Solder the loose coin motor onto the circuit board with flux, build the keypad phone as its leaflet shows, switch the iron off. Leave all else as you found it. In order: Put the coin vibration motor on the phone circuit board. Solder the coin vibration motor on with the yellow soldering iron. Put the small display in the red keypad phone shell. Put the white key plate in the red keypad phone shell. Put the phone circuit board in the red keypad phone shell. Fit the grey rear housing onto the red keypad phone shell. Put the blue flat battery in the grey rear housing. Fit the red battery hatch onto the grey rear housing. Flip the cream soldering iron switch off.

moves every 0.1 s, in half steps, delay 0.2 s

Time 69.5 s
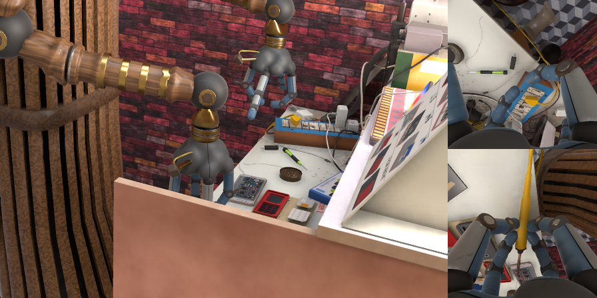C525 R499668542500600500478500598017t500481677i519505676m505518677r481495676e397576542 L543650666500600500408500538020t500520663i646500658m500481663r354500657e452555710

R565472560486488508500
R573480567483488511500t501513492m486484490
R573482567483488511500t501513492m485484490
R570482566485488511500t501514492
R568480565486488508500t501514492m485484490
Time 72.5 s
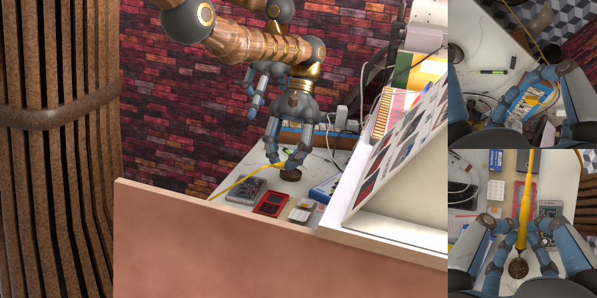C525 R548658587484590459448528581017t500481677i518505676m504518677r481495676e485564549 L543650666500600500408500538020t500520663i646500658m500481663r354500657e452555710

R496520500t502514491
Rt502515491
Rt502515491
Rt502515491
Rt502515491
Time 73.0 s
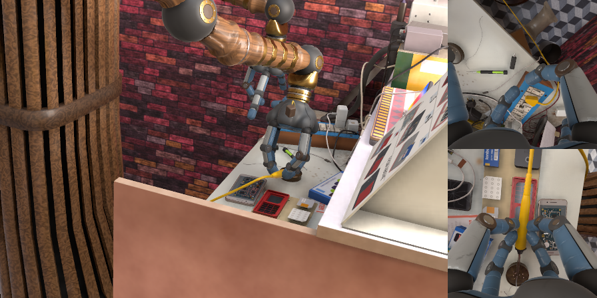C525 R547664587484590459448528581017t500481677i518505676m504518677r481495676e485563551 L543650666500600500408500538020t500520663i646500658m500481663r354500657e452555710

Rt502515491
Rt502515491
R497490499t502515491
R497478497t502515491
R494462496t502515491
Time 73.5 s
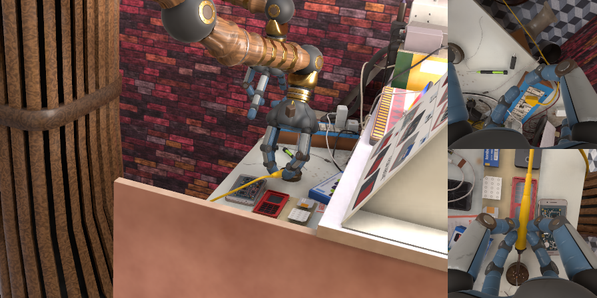C525 R547664587485590460448527581017t500481677i518505676m504518677r481495676e485563550 L543650666500600500408500538020t500520663i646500658m500481663r354500657e452555710

R491454493t502515491
R471466477t502515491
R447486459498500501500t502515491
R436496450t502515491
R434498449t502515491
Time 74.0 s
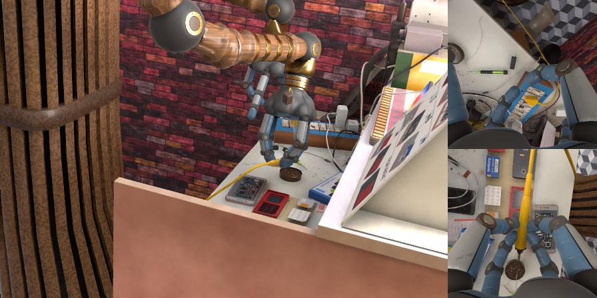C525 R543655584485590460448527581017t500481677i518505676m504518677r481495676e480567545 L543650666500600500408500538020t500520663i646500658m500481663r354500657e452555710

R434500449t502515491
R437502452t502515491
R443508456t502515491
R453518463t502515491
R472528479t502515491
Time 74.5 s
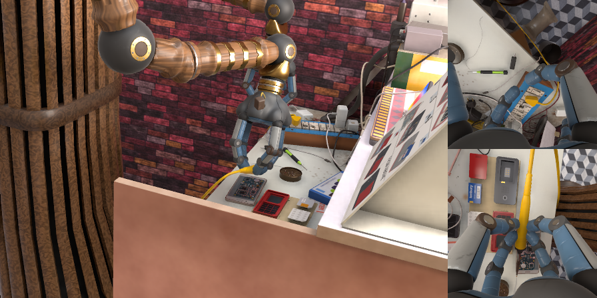C525 R526655571485590460448527581017t500481677i518505676m504518677r481495676e457577536 L543650666500600500408500538020t500520663i646500658m500481663r354500657e452555710

R488532492t502515491
R497520499t502515491
R498506501t502515491
Rt502515491
Rt502515491
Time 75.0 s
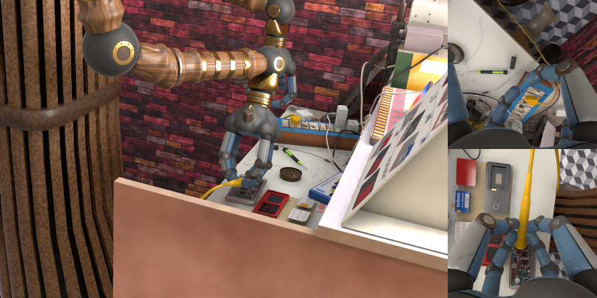C525 R522661567484590459448528581017t500481677i518505676m504518677r481495676e449579535 L543650666500600500408500538020t500520663i646500658m500481663r354500657e452555710

Rt502515491
Rt502515491
Rt502515491
Rt502515491
Rt502515491
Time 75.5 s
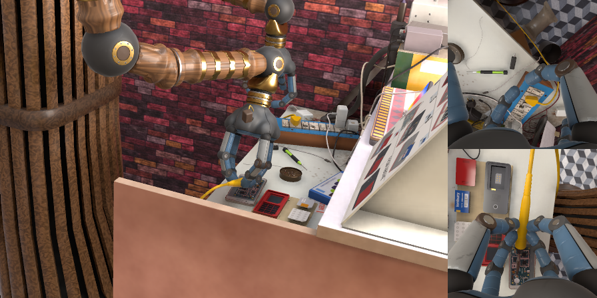C525 R521661567484590459448528581017t500481677i518505676m504518677r481495676e449579535 L543650666500600500408500538020t500520663i646500658m500481663r354500657e452555710

Rt502515491
Rt502515491
Rt502515491
Rt502515491
Rt502514491
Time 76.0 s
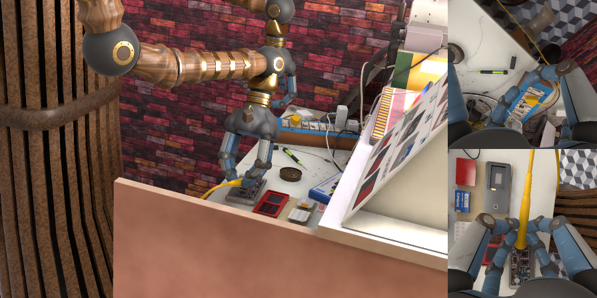C525 R521661567484590459448528581017t500481677i518505676m504518677r481495676e449579535 L543650666500600500408500538020t500520663i646500658m500481663r354500657e452555710

Rt502514491
R496502500t502515491
R494508500t502514492
R496510500t502514492
R497508499t502514491
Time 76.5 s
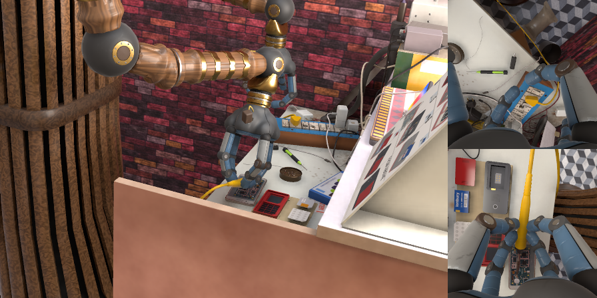C525 R521662567484590459448528581017t500481677i518505676m504518677r481495676e449579535 L543650666500600500408500538020t500520663i646500658m500481663r354500657e452555710

Rt502515491
Rt502515491
R497500499t502515491
Rt502514491
Rt502515491
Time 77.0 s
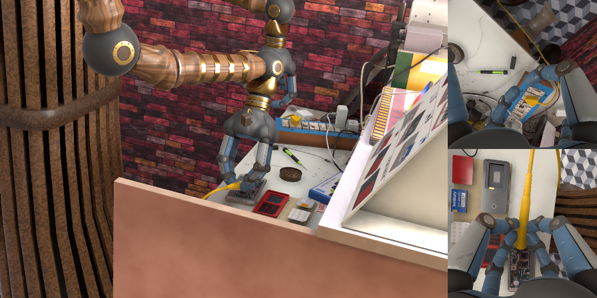C525 R521664567484590459448528581017t500481677i518505676m504518677r481495676e449579535 L543650666500600500408500538020t500520663i646500658m500481663r354500657e452555710

Rt502515491
R498498501t502515491
R499498503t502514491
R499498503t502514491
R499498503t502515491
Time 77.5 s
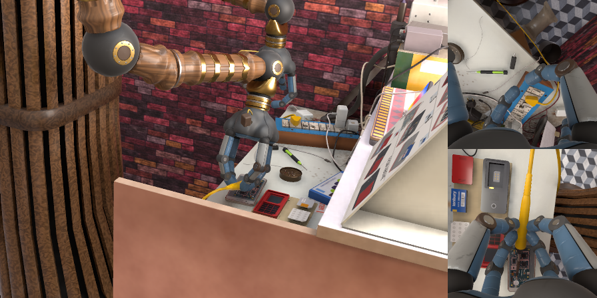C525 R521664567484590459448528581017t500481677i518505676m504518677r481495676e449579535 L543650666500600500408500538020t500520663i646500658m500481663r354500657e452555710

R499498503t502514492
Rt502514492
Rt502514492
Rt502515491
Rt502515491
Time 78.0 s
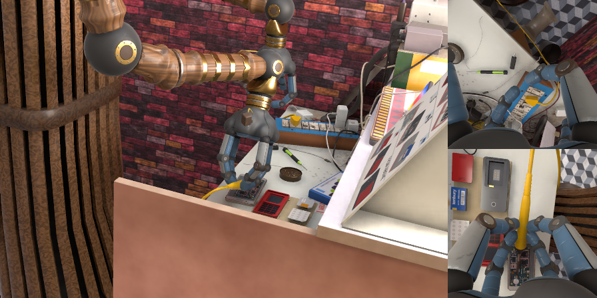C525 R521664568484590459448528581017t500481677i518505676m504518677r481495676e450579535 L543650666500600500408500538020t500520663i646500658m500481663r354500657e452555710

Rt502515491
R498500501t502515491
Rt502515491
Rt502515491
R499498498t502515491
